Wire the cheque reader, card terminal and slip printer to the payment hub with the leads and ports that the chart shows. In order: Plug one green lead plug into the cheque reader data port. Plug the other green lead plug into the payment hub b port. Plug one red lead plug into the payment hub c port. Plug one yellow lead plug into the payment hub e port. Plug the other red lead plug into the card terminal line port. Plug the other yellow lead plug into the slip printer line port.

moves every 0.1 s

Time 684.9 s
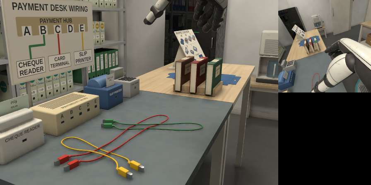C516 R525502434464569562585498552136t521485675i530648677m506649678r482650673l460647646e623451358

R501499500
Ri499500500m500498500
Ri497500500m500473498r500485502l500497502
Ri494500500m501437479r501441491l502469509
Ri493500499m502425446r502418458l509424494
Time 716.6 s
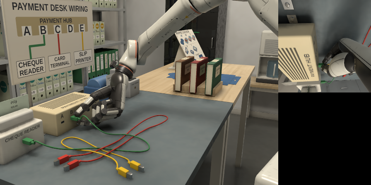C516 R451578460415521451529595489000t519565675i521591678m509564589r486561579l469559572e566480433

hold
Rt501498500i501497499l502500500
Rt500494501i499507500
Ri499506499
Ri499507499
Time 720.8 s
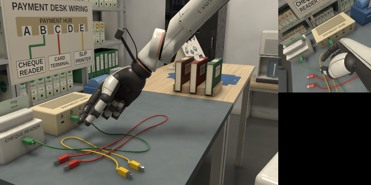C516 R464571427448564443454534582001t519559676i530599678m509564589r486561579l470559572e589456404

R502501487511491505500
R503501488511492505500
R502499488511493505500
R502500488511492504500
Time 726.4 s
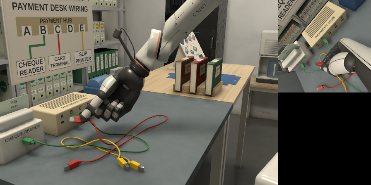C516 R462569433437546437474564572000t522565676i521592678m510564589r486561579l469560572e585458408

R506496519484510496500
R506497519485510495500
R506496518485510496500
R507497518485510496500
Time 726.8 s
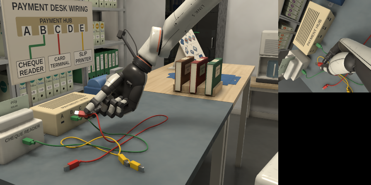C516 R464567441430535438490581558000t522565676i521592678m510564589r486561579l469560572e585459412

R507499518485510496500
R506500518485510496500
R506500517485510496500
R507500517484510496500
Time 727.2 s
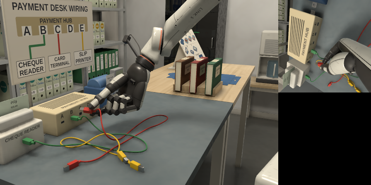C516 R466567449422526443503592538000t522565676i521592678m510564589r486561579l469560572e584461417

R507500517484510496500
R507501518485510496500
R506501518485510496500
R506501517485510496500
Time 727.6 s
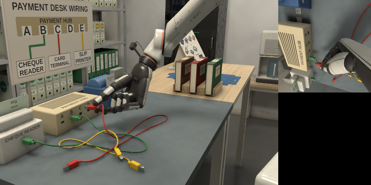C516 R468568458415519451514598514000t522565676i521592678m510564589r486561579l469560572e582463422

R504504516485510496500
R500508516485510496500
R495516513487508497500
R490521510490506498500
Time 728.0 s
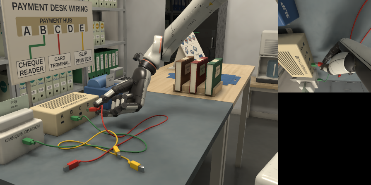C516 R466573464410515459520598491000t522565676i521592678m510564589r486561579l469560572e579468429

R492516505494504499500
R497507502
Rt502523490
Rt501515494i503482495m500500499
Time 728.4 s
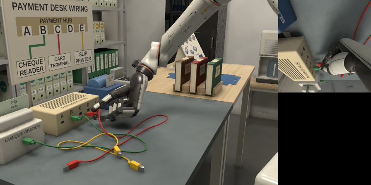C516 R464576466409514460520597487000t522565676i521592678m510564589r486561579l469560572e576472432

Rt501510497i502488497
hold
R497499502501500500500t501511496
R491500505503501500500
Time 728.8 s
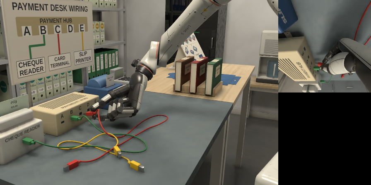C516 R463576466409514461520597488000t522564677i521592678m510564588r486561579l469560572e576472432

R492501505
R497500502m499500501
Rt501513495i502486496
Rt501511496i502488497
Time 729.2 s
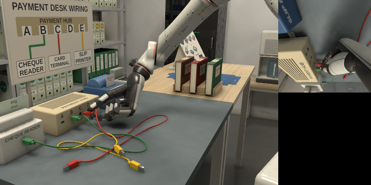C516 R461576467409515462520597490000t522564676i522592678m509564589r486561579l469560572e575473432

R501499499
hold
hold
R501499499
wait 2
R500500501499499501500
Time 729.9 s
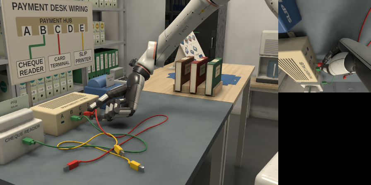C516 R461576467409514461520597490000t522564677i522592678m509564589r486561579l469560572e575473432

R498500502498499501500
R496500503498500501500
R494499503
R497499502
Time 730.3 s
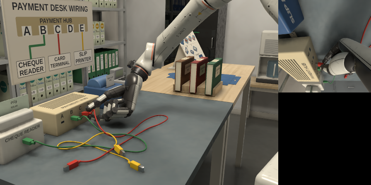C516 R460577468409513461519597487000t521564676i522592678m509564589r486561579l469560572e573475434

Rt501512496i501487497
R499498500t502515495i502484496
Rt503517494i503482495
Rt503520493i503479494
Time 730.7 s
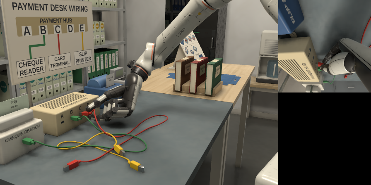C516 R460577468409513461519597487000t521565676i522592678m509564589r486561579l469560572e573475434

Rt504522491i504477493
Rt504527488i504472490
R498500501499500501500t505531486i506467488
R497502501498500501500t505531486
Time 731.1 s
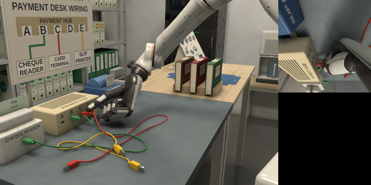C516 R459577469409512461519597486000t521566676i522592678m509564589r486561579l469560572e573475434

R495502502
R494500502
R493499502500500500500
R492498502501500499500
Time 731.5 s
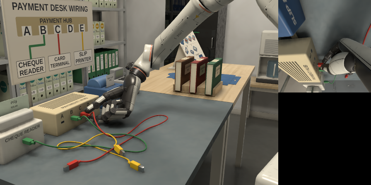C516 R458578469409513460520597486000t519567676i523593678m509564589r486561579l469560572e571477436

R491497502501500498500
R490496502501501499500t509530486i504466487
R491497502501501500500t507530486
hold
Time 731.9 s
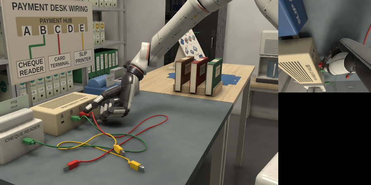C516 R457578470409515460522596486000t518568675i523593678m509564589r486561579l469560572e571478435

hold
hold
hold
hold
